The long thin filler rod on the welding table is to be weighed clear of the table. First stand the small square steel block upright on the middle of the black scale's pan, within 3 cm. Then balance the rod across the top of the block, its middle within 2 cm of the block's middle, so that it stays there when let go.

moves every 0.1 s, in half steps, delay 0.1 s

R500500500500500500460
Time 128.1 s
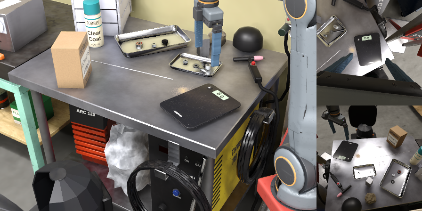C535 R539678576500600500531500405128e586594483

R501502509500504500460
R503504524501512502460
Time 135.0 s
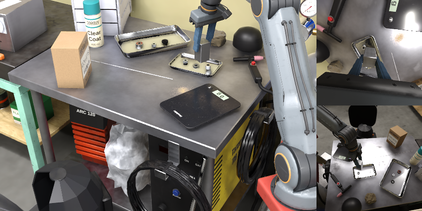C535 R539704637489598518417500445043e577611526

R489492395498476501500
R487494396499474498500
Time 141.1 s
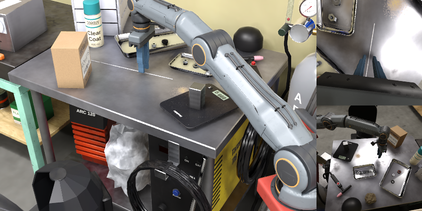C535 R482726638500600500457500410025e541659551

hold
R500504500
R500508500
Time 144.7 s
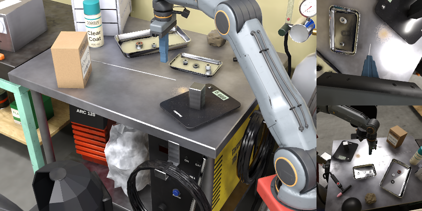C535 R503711628500600500456500410000e555628537

R457522521
R443532529
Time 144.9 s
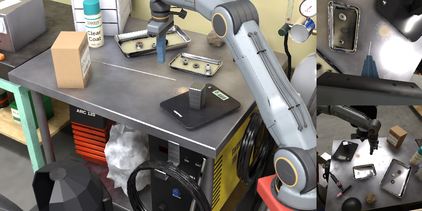C535 R499713630500600500456500410000e554631539

R437542531
R439546531
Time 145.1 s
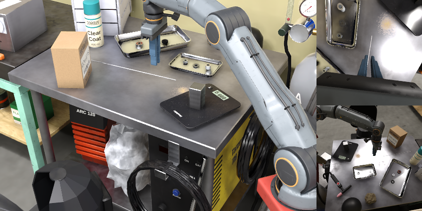C535 R491718634500600500456500410026e547643545

R455542522
R475536513
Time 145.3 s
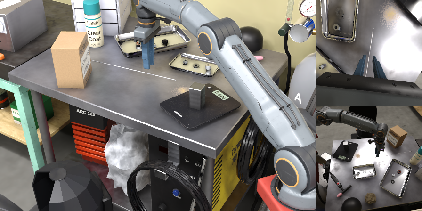C535 R486723637500600500456500410026e543652548

R490522506
R497512502
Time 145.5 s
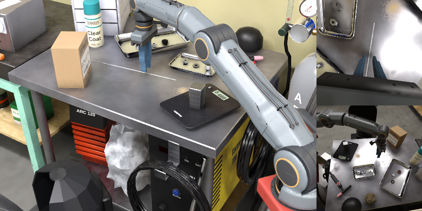C535 R485725637500600500456500410026e543654549

R500502500
hold
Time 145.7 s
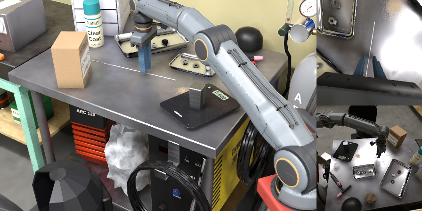C535 R484726637500600500456500410026e542655549

hold
R500500500
R500502500
R500506500
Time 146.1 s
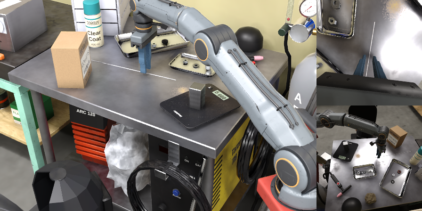C535 R484726637500600500456500410026e542654549

R500508500
R500510500
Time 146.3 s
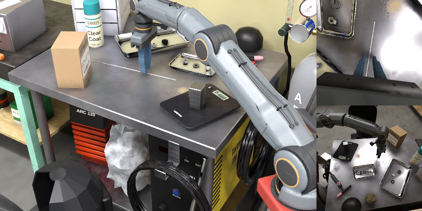C535 R484727637500600500456500410026e542654549

R500510500
R500510500
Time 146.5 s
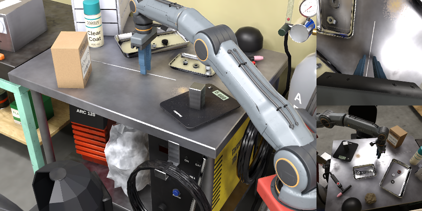C535 R484728637500600500456500410026e542655549

R500510500
R500510500
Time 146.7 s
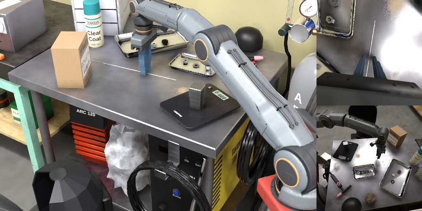C535 R484729637500600500456500410026e542655549

R500512500
R500500500
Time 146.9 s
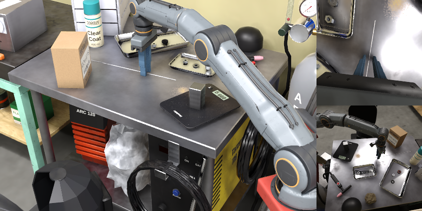C535 R484729638500600500456500410026e542655549

hold
hold
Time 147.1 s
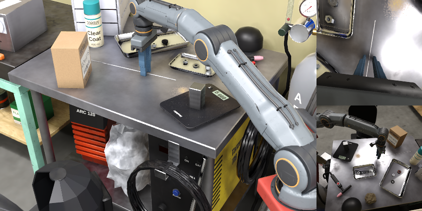C535 R484729637500600500456500410026e542655549

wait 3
R500500500500500500474
hold
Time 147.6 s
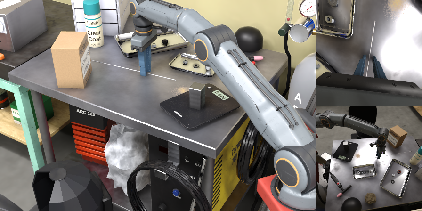C535 R484729637500600500456500410026e542655549

hold
hold
hold
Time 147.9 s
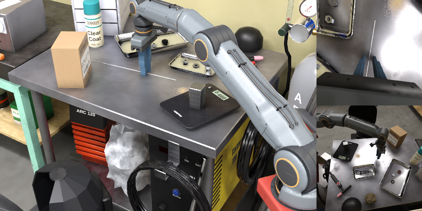C535 R484729638500600500456500410016e542655549

hold
hold
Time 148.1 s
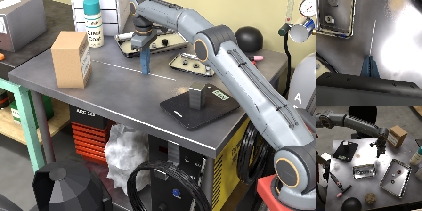C535 R484729638500600500456500410001e542655549

hold
R502484499
R503466498
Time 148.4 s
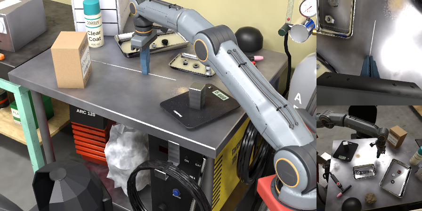C535 R484729637500600500456500410001e542655549

R517444490
R535434481
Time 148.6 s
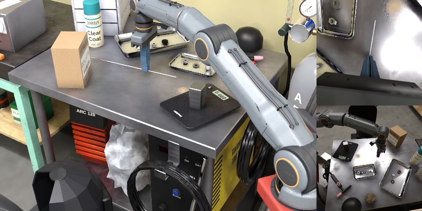C535 R485725637500600500456500410001e543654549

R560436467
R576456455
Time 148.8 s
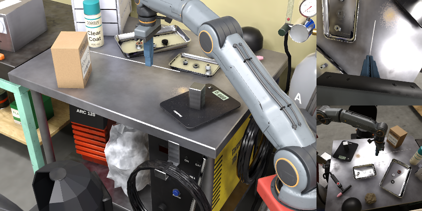C535 R490717635499600501456500410001e545647546

R583468448
R587478446
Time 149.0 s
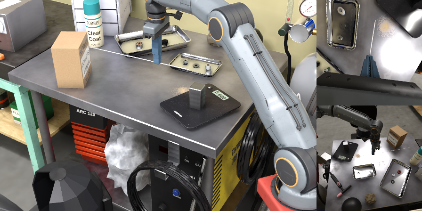C535 R499713629499600501456500410001e551634541

R585480440
R582482438
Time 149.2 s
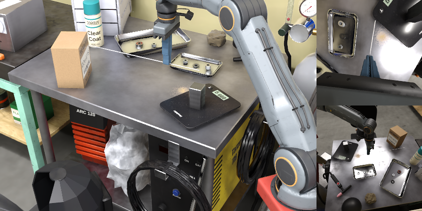C535 R511710622499600501456500410001e561620531

R576482432
R573480427
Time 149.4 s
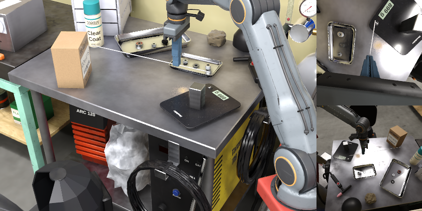C535 R519709615499600501456500410001e566612523

R566480424
R563482418
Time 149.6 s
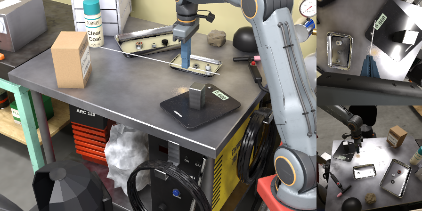C535 R525707608499600501456500410001e569609519

R559482416
R558480414
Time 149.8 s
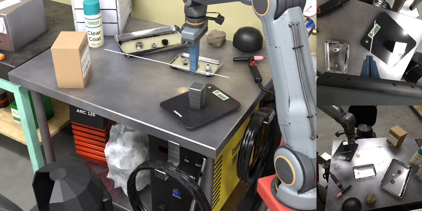C535 R532705599499600501456500410001e574604511

R557482415
R558482414
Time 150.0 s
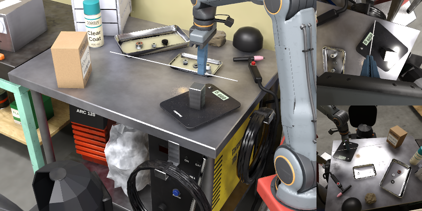C535 R538703590499600501456500410001e579599502

R557480413
R554482415
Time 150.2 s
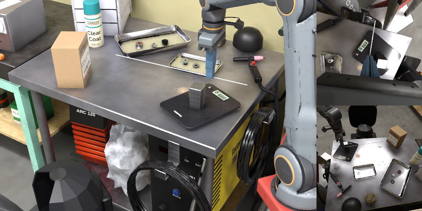C535 R545702581499600501456500410001e584596492

R552486416
R552492418
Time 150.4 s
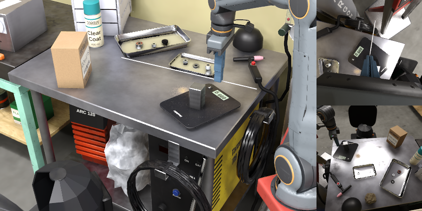C535 R550700571499600501456500410001e588594482

R541504436
R527516456
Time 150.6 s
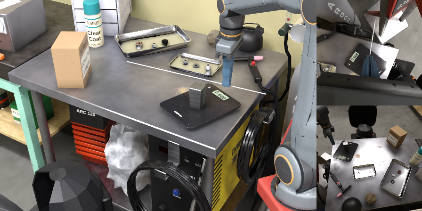C535 R556699563499600501456500410001e592593473

R513518478
R505512492
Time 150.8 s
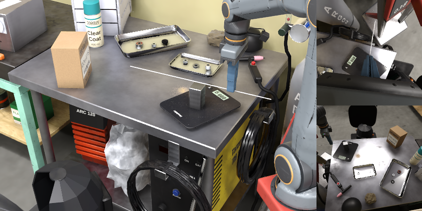C535 R558702559499600500456500410001e594592468

R500508500
hold
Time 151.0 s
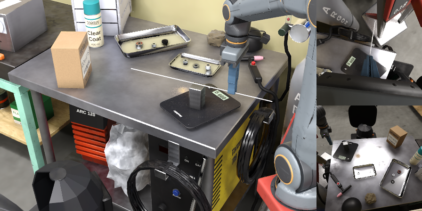C535 R559703559500600500456500410001e594592468

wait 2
R500500500
R501502502
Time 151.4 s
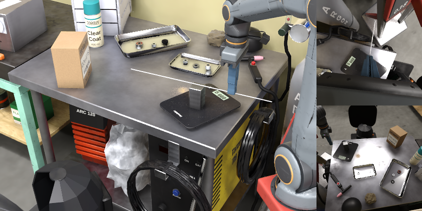C535 R559703559500600500456500410001e594592468

R502504503
R502506503
